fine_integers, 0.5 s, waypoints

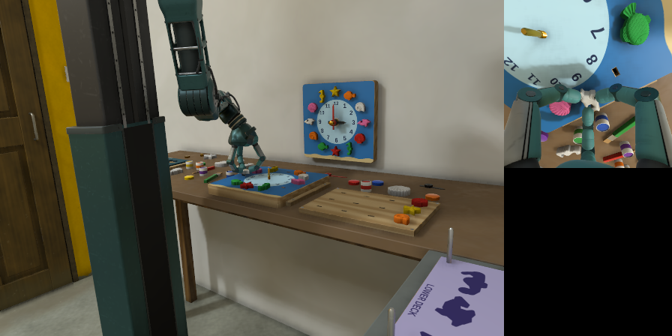R 60 355 42, 0 0 -100, -99 -13 0, 24, tips 0 -21 136, 18 11 136, -16 9 136. Base. Camera 524 -734 325, -36 90 -22, 93 36 -6
5958,35540,4177,23611,-20678,44,2405,0,-2067,13608,1845,1065,13567,-1645,950,13568,0,0,0

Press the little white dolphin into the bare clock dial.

5954,35589,3748,23531,-20779,31,936,0,-1468,13208,844,265,12867,-1046,550,13268,-3,-1,1
